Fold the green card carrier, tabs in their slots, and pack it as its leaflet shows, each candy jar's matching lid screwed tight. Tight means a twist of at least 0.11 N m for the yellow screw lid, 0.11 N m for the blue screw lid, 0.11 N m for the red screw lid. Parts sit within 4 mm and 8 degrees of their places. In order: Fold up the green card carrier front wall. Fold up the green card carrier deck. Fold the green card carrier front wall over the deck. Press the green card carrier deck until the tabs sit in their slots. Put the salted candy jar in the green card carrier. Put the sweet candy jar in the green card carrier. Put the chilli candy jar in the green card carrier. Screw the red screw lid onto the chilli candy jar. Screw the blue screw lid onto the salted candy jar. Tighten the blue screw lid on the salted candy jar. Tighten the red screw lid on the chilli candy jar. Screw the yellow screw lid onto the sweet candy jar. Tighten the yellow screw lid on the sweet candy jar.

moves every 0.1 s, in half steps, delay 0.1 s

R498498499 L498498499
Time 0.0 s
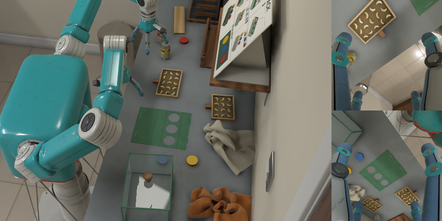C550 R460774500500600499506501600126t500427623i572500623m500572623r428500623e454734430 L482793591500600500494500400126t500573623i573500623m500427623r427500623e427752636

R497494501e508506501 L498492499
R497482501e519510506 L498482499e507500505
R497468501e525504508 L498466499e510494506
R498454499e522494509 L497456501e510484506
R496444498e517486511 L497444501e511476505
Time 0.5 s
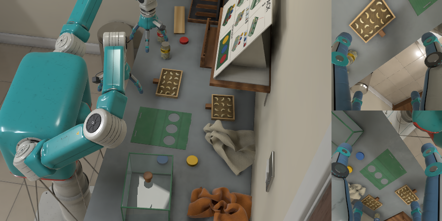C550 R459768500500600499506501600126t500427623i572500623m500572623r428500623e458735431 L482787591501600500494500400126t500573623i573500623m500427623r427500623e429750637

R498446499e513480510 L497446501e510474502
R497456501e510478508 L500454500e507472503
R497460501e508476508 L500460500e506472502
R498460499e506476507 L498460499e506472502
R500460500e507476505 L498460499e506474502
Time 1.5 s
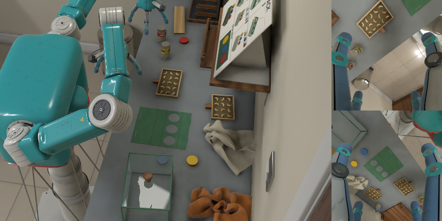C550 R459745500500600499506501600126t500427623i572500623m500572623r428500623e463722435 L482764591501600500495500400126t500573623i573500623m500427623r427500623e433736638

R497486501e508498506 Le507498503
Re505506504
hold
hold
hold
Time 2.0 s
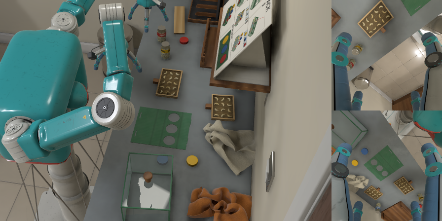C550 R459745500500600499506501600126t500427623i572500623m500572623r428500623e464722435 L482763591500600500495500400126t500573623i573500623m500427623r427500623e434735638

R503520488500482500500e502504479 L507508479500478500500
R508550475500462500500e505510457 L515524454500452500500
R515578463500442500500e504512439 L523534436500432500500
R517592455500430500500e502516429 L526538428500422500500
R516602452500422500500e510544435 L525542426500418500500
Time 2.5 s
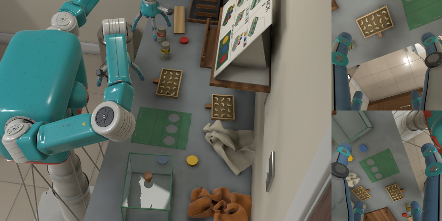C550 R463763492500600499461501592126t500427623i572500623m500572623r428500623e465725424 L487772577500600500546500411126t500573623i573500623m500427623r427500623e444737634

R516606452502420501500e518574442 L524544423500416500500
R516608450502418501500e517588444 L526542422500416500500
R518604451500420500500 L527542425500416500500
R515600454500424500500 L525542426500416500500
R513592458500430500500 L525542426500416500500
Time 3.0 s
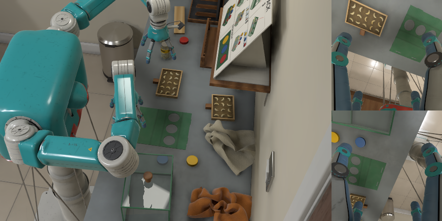C550 R468792479499600500409499542126t500427623i572500623m500572623r428500623e468747409 L495784556499600500595501469126t500573623i573500623m500427623r427500623e460740621

R509570467501444498500 L525542426501416498500
R506546476501462498500 L525542424501416498500
R502522490500482500500 L524542428500418500500
R499504497500494500500 L522540431500420500500
L518532442500434500500
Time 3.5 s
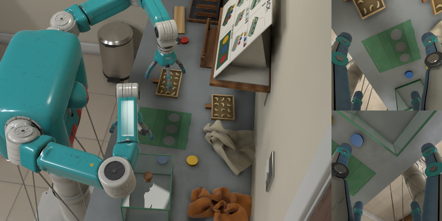C550 R469801475500600500402500519126t500427623i572500623m500572623r428500623e466756403 L502796537499600500591501542126t500573623i573500623m500427623r427500623e472744604

L513520458499454497500
L505508478499476497500
hold
hold
hold
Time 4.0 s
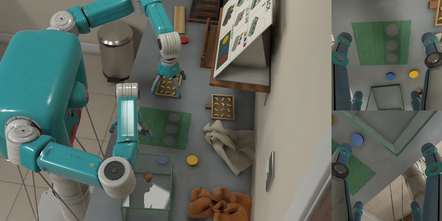C550 R469801475500600500402500519126t500427623i572500623m500572623r428500623e466755403 L503798533500600500583500555126t500573623i573500623m500427623r427500623e474745599

hold
hold
L497496501
R497496501 L497494501
hold
L497496501
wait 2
B500500499
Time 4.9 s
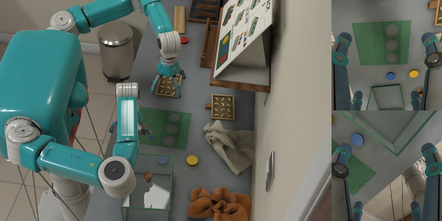C550 R469800475500600500402500519126t500427623i572500623m500572623r428500623e467755403 L503798533500600500583500555126t500573623i573500623m500427623r427500623e474745599

B499500494
B498500487
B497500479
R496496499 B495499473
L496496499 B494498467
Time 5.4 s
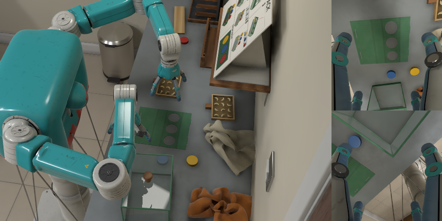C550 R466800471500600500403500525126t500427623i572500623m500572623r428500623e460755400 L503798527500600500586500550126t500573623i573500623m500427623r427500623e478745596

B493497460
R498498499 L499498497 B492496454
B491495447
R498498499 B490494440
B489492433
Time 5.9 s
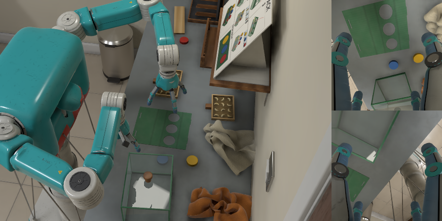C550 R455800462500600500409500540126t500427623i572500623m500572623r428500623e440755393 L501798511500600500593500536126t500573623i573500623m500427623r427500623e487745583

L500498498 B489491426
R498496500 B488489418
B487487414
R498498500 B487486407
B487484398
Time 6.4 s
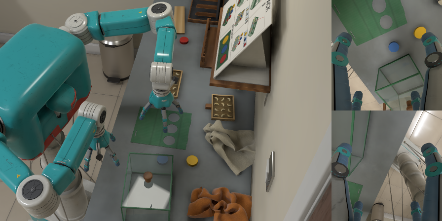C550 R440800452500600500419500558126t500427623i572500623m500572623r428500623e408755387 L495798490500600499599500516126t500573623i573500623m500427623r427500623e497745562

L498498498 B488482393
R498498498500502500500 B488480390
B489478388
L500498500 B489475388
L499498498 B489473387
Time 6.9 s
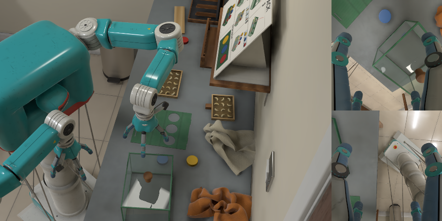C550 R416800442500600500440500580126t500427623i572500623m500572623r428500623e366755390 L480798463500600499599500486126t500573623i573500623m500427623r427500623e503745531

B488471386
B488469387
B488466389
B488464391
B489461392
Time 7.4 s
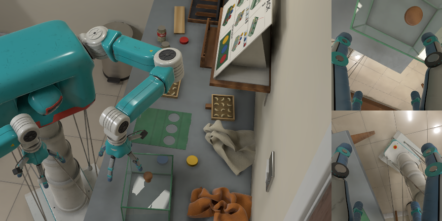C550 R392800439500600500468500595126t500427623i572500623m500572623r428500623e328755405 L458798439500600500590500456126t500573623i573500623m500427623r427500623e501745497

B489459395
B489457401
B489454406
B489452410
B489449416
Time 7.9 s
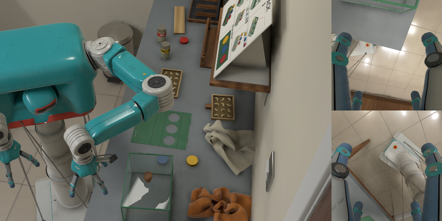C550 R370800442500600500495500600126t500427623i572500623m500572623r428500623e300755426 L435797424500600500575500434126t500573623i573500623m500427623r427500623e492745468

B490447422
B490445426
B492442442
R502498501500498500500 B492440453
L503498504 B493438463
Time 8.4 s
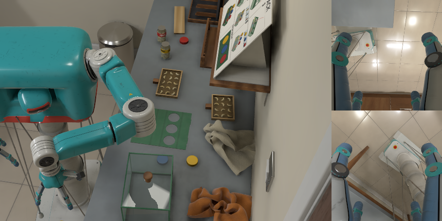C550 R354800446500600500516500599126t500427623i572500623m500572623r428500623e282755446 L413798415500600500558500419126t500573623i573500623m500427623r427500623e478745445

B493436474
B493435479
R500498500 B494434486
L503496503
B493432501
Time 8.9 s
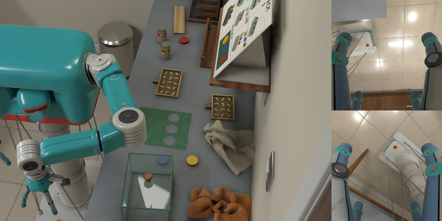C550 R347800448500600500525500597126t500427623i572500623m500572623r428500623e276755456 L403797412500600500551500414126t500573623i573500623m500427623r427500623e471745435

B485430519
B471433496
B462437473
B454438473
B446439473
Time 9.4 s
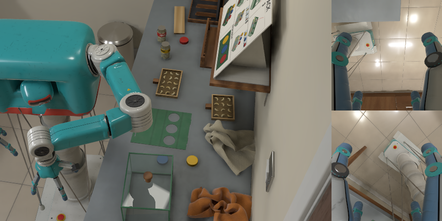C550 R353800461500600500517500598126t500427623i572500623m500572623r428500623e281755462 L411797428500600500557500418126t500573623i573500623m500427623r427500623e478745457

B439441473
B433442473
B429443473
B427445473
B425446473
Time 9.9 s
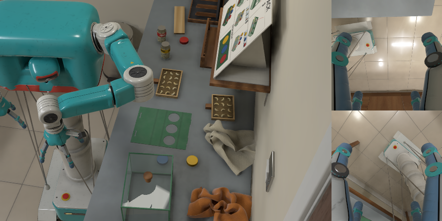C550 R355800497500600500518500598126t500427623i572500623m500572623r428500623e283755495 L413798464500600500557500418126t500573623i573500623m500427623r427500623e479745490

B426447473
R500496504 B430449473
B435450473
B441451473
B449451473
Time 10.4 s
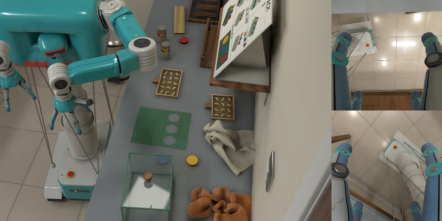C550 R357800529500600500518500598126t500427623i572500623m500572623r428500623e284755528 L415797496500600500557500418126t500573623i573500623m500427623r427500623e481745523

B458452473
B468452473
B479453473
hold
hold
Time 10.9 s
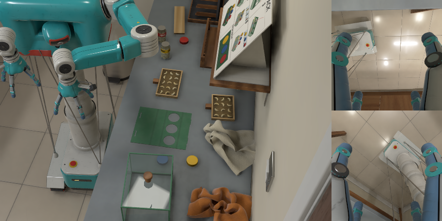C550 R354800540500600500522500598126t500427623i572500623m500572623r428500623e283755542 L411797504499600500553500415126t500573623i573500623m500427623r427500623e479745533

hold
L502498501
hold
hold
hold
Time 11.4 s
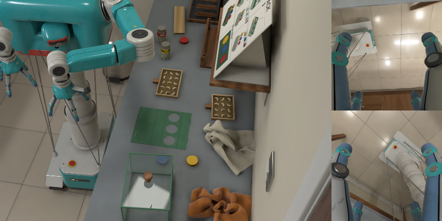C550 R354800539500600500522500598126t500427623i572500623m500572623r428500623e282755544 L411798504500600500553500415126t500573623i573500623m500427623r427500623e478745531

hold
R502498501
hold
B500500502
B502500509
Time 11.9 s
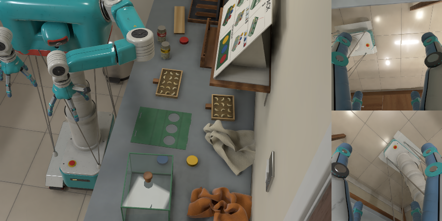C550 R355800538500600500520500598126t500427623i572500623m500572623r428500623e282755543 L413797504500600500555500416126t500573623i573500623m500427623r427500623e478745531

B503500514
B505501524
L500496504 B508501544
B512502555
B515504562
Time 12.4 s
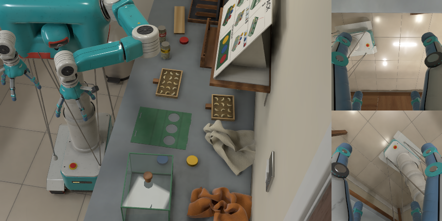C550 R361800532500600500511500599126t500427623i572500623m500572623r428500623e289755529 L422797504500600499562500422126t500573623i573500623m500427623r427500623e486745537

R502498496 B518506568
L502498501 B520508570
L503496502 B521511565
B522514559
B523516556
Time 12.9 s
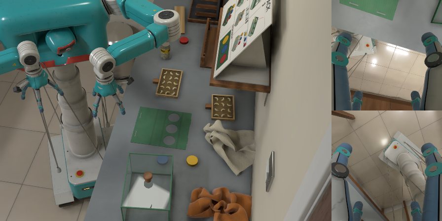C550 R389800517500600500478500597126t500427623i572500623m500572623r428500623e319755493 L455797510500600500584500446126t500573623i573500623m500427623r427500623e503745561

B523519557
B523521555
B524523552
B524525549
B521527543
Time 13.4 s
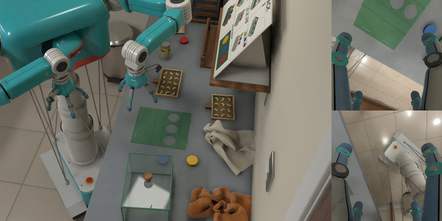C550 R412800510500600500454500589126t500427623i572500623m500572623r428500623e354755468 L478797520500600499595500469126t500573623i573500623m500427623r427500623e513745584

B519529535
B516531525
R498498501 B513533517
B510535508
L498498501 B507536498
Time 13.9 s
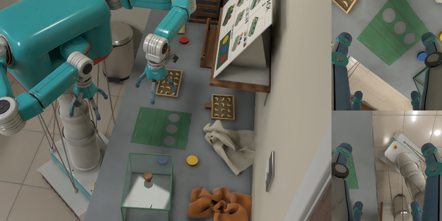C550 R430800508500600500440500580126t500427623i572500623m500572623r428500623e379755456 L493798529500600500599500486126t500573623i573500623m500427623r427500623e516745597

hold
hold
hold
hold
hold
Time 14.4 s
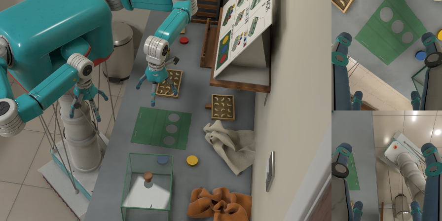C550 R428800507500600500442500582126t500427623i572500623m500572623r428500623e377755456 L492798526500600499598500483126t500573623i573500623m500427623r427500623e518745593

hold
hold
hold
hold
hold
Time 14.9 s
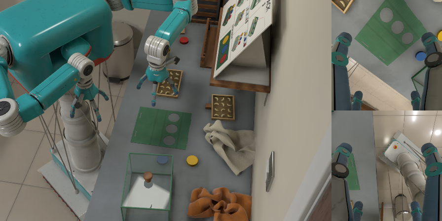C550 R428800507500600500442500581126t500427623i572500623m500572623r428500623e377755456 L493798526500600500599500483126t500573623i573500623m500427623r427500623e517745594

B500500500
Li503500499r497500499
Li511500495r489500495
Li514500492r486500492
Li518500488r482500488
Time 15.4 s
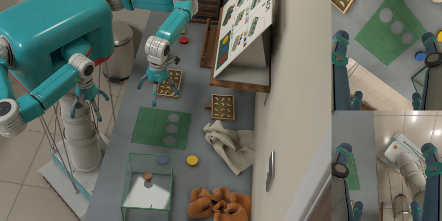C550 R428800507500600500442500581126t500427623i572500623m500572623r428500623e377755456 L493798526500600499599500483126t500573623i581500619m500427623r419500619e518745594

hold
Li509500493r491500493
Li505500496r495500496
hold
R499500503 L499500503t500497500m500503500
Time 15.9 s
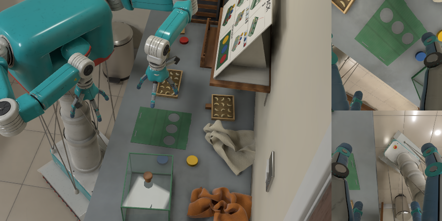C550 R428800507500600500442500581126t500427623i572500623m500572623r428500623e377755456 L492798526500600500599500483126t500573623i596500609m500427623r404500609e517745594

R511514507 L507516502t500488500m500512500
R526534514501500502500 L517538500501500502500t500488500m500512500
R541554519500500504500 L529562498501500504500t500490500m500511500
R551568523500500506500 L535582497500500504500t500493500m500511500
R557576528500500506500 L539592496500498504500t500495500m500511500
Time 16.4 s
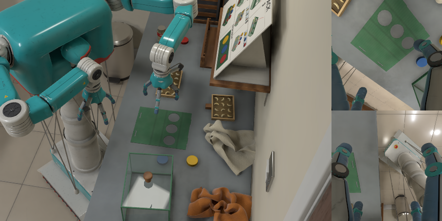C550 R438814511496600501442497581126t500427623i572500623m500572623r428500623e385762461 L499813525497600500599503483099t500557624i596500609m500445624r404500608e519752595

R561582531500500504500 L542596497500498504500t500495500m500511500
R561584531500500504500 L542596497500500504500t500494499m500511499
R560580529501500504500 L542596497501500504500t500493500m500511496
R557576526501500504500 L538590499501500504500t500492500m500512493
R551568523499498503500 L533580498500498504500t500492500m500513489
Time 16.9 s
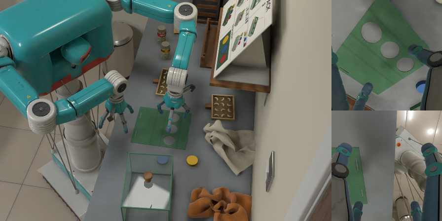C550 R453834518491600502442493581126t500427623i572500623m500572623r428500623e400774474 L509837524493600502598507484074t500548623i596500609m500461620r404500608e518767594

R539552519 L525560499t500492497m500512491
R526534514500500500500 L519540499501500502500t500492495m500504495
R513516506 L508518499t500490492m500503498
R503504503500500500500 Lt500488490m500503499
L499498503t500490494m500503499
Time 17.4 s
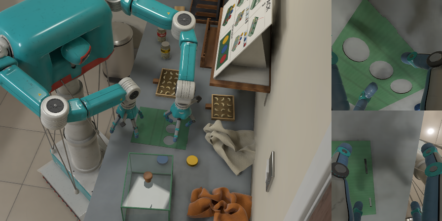C550 R460843521490599502442493581126t500427623i572500623m500572623r428500623e405779481 L514847524491600502598509484045t500531613i596500609m500472611r404500608e517773592

Lt500494499i497500502m500511495r503500502
Lt500504502i501500500m500501500r499500500
Lt500501498i501500499r499500499
Lt500499497
R499508503 Lt500497498
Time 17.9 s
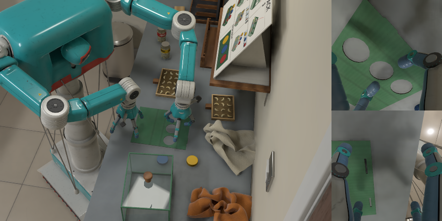C550 R460843521490599502442493581126t500427623i572500623m500572623r428500623e405779481 L514847524491600502598509484041t500529612i596500609m500475611r404500609e517773592

R498528505 Lt500497499i499500501m500507497r501500501
R496538506500502500500 Lt500499500i501500500m500499500r499500500
R497534503 Lm500498501
R494524502
R486512503
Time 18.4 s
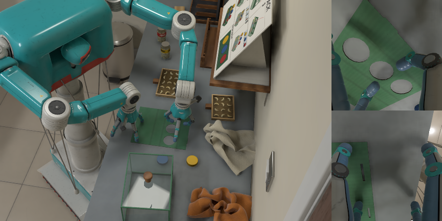C550 R459851521491600502443493582126t500426623i572500623m500572623r427500623e404784483 L514847524491600502598509484040t500527611i596500609m500474611r404500609e517773592

R478506504
R476504505
R474504505501500502500r502500501
R474506504499500498500t500503501
R474508504498500494500r503500502e485500482
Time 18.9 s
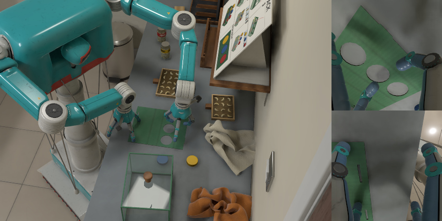C550 R455851522493600501442495582126t500425622i572500623m500572623r425500622e401784479 L514847524491600502598509484040t500527611i595500610m500474611r405500610e517773592

R474510504498500490500t500504502
R478514504499500485500r505500502
R484520504497500482500t500504502
R490524502497500480500r506500502
R490526502497500480500t500505502r506500502
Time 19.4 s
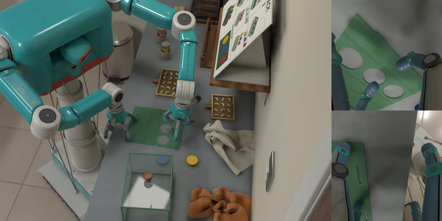C550 R452854523511599498443508582126t500425622i572500623m500572623r425500622e396785474 L514847524491600502598509484040t500527611i595500610m500474611r405500610e517773592

R490524502500500487500t500506502r507500502
R492518501499500498500
Rt500507503r508500503
Rt500508503r509500504
Rt500508503
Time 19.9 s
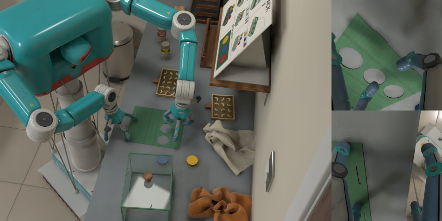C550 R452855523520598496444515581126t500425622i572500623m500572623r424500621e393787473 L514847524491600502598509484040t500527611i595500610m500474611r405500610e517773592

Rt500509503r510500504 L502506499
L506520498500502500500
Rt500509503r511500504 L506528500
L504524500
Rt500510504r512500505 L503518501
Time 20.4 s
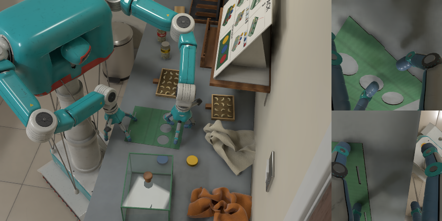C550 R452855523521598496444515581126t500425622i572500623m500572623r425500622e393787473 L515853524491600502598509483040t500527611i595500610m500474611r405500610e516776591

L500516500
Rt500511504r513500505 L500514500
L497510499
Rt500511504r514500505 L494506500
L490504502
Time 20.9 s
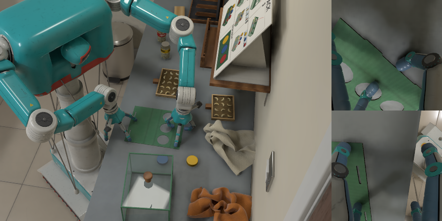C550 R452855523521598496444515581126t500426623i572500623m500572623r425500622e393787473 L515856524492600502598508483040t500527610i595500610m500473611r405500610e515778590

Rt500512504 L489502504500502500500t500500501
Rr515500505 L487502505
L489502504
Rt500512504 Lt500499501
Rt500513504r515500505 Lt500498501
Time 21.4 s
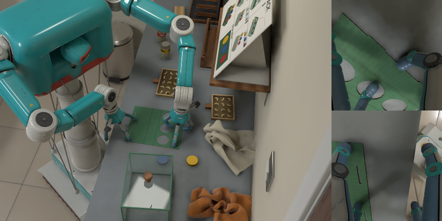C550 R452855523521598496444515581126t500426623i572500623m500572623r426500623e393787473 L513856524493600501598508482042t500529611i595500610m500473611r405500610e515778591

Rr516500505 Lt500497501
hold
L493502503t500496501
Rr516500505 L493498503
Rt500513504r517500505 L493494503t500496500
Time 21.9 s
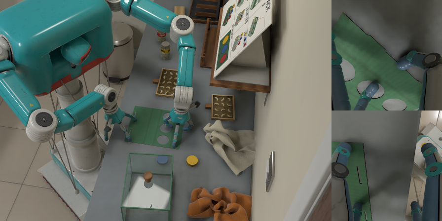C550 R452855523521598496444515581126t500426623i572500623m500572623r426500623e393787473 L513855524493600502598508482042t500529613i595500610m500473611r405500610e516778591

L493492503t500495499
Rt500514504 L494488502
L494484500
Rr517500505 L494484500t500494497
L494484500
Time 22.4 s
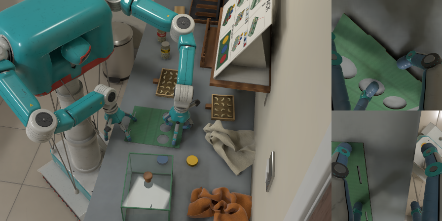C550 R452855523521598496444515581126t500427623i572500623m500572623r427500623e393787472 L513853524492600502598508483041t500528613i595500610m500473611r405500610e516776592

L492482501t500494496
L490482502t500494496
Rt500514504r517500505 L489482500t500494496
R494516500501500508500 L489480500
L489484500
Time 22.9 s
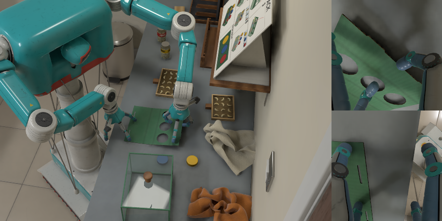C550 R452855523521598496444515581126t500427623i572500623m500572623r427500623e393787472 L512849525492600502598508483040t500527611i595500610m500473611r405500610e517774592

Lt500494497
hold
Rr517500505
hold
L491494499
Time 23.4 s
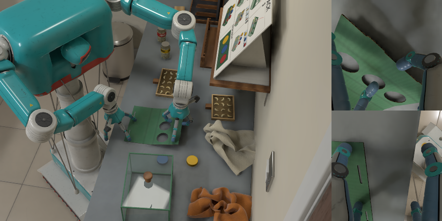C550 R452855523521598496444515581126t500427623i572500623m500572623r427500623e393787472 L512848525492600502598508483040t500527611i595500610m500473611r405500610e517774593

L487488500t500494497
L485482501
L485482501t500493497
Rt500514504 L484482502
L481482501
